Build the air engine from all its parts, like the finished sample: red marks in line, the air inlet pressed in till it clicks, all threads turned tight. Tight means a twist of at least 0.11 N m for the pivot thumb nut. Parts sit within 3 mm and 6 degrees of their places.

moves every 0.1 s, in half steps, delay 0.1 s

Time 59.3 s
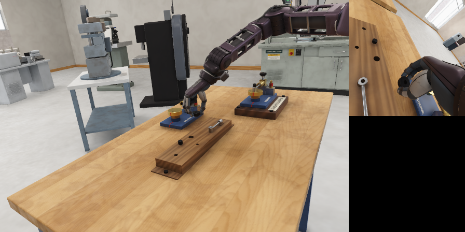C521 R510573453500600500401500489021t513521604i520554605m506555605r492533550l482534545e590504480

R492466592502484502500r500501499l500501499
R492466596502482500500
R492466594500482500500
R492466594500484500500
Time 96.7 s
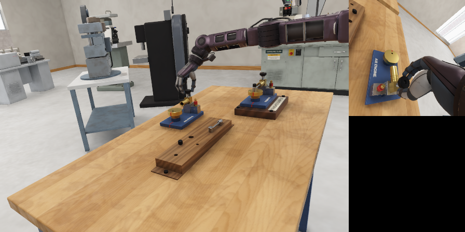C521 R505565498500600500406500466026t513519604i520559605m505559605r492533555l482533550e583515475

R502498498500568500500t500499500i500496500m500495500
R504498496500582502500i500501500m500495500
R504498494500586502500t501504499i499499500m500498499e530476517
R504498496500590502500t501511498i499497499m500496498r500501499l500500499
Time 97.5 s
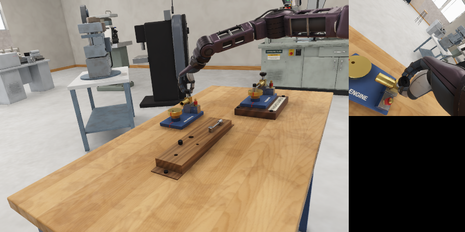C521 R505565498500600500430500571021t512522604i520556605m506556605r492534553l483533548e590508480

R502498498500618500500r500500498l500500498e416502434
R502500498500616498500t502515496i499494498m499492497r500500498l500500498
R502498498500594500500
R506502498500572498500i499495499r500500498l500500498e422510406
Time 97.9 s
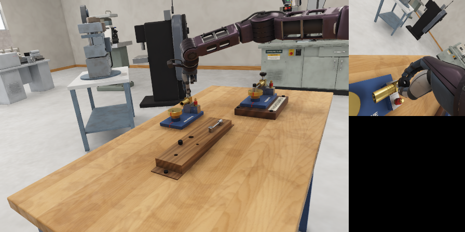C521 R505565498500600500501500600021t512522604i520555605m505555605r492534550l482533546e574509468

R504498498500548500500
R500494498502526502500t501514497m500495499r500501498l500501498
Rt501512497i499495499
R502496498t501511497i499496499
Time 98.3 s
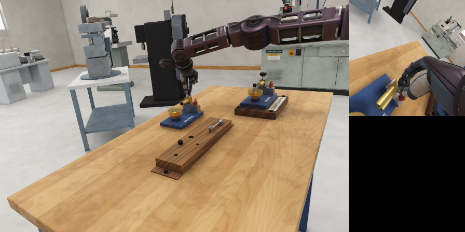C521 R505565498500600500530500595021t512522604i520556605m505556605r492534548l482534544e563511452

Rt502513497i499495499r499501499l500501499
Rt502511497i499496499
R502496498500498500500t501508498i500497499m500496498
R502498498500490500500t501503499i500499499m500498499
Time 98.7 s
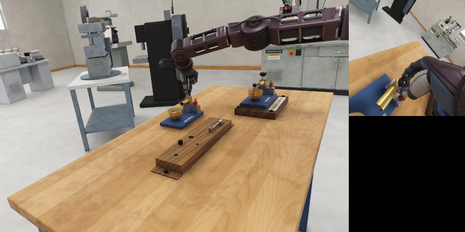C521 R505565498500600500530500595021t512522604i520556605m505556606r491535547l482535543e562512451

R502498498500476500500t500499500i500501500m500501500r501499501l500499501
R504498500500452500500t500497500i500503500m500503500e548446565
R504498498500426500500t500496500i500504500m500504500
R506500496500410500500i500503500e580476588
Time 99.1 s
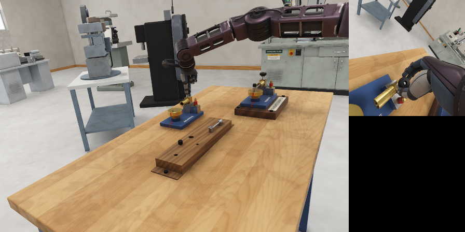C521 R505565498500600501506499600027t512519604i520558605m505558606r492534548l482534543e567505459

R502498494498398500500e588508586
R500494498500392500500t500501500m500502500r500500502l501499502
R500496498500390500500t500501500i500501500r499501504l501499504
R502496498500396502500r499500504
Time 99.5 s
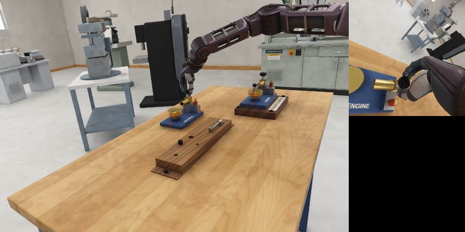C521 R505565498501600500439500579031t512517604i520560605m505561606r492534549l482533545e583503476

R502498498500404502500
R502498500500410502500r500500502l500500501
R500498502500414500500l500500501
R500496502502416500500r500500502l500500501
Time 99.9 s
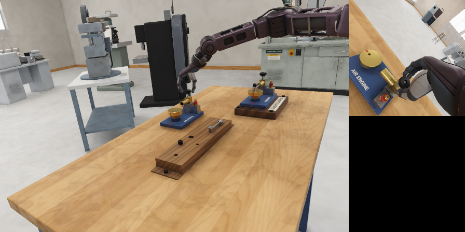C521 R505565498500600500403500525031t512518604i520561605m505562606r492534553l482533548e592507482

R500498498502418502500l500500501e470546483
R502498498500424500500r500500502l500500502
R504502496500442500500
R502500494500468502500
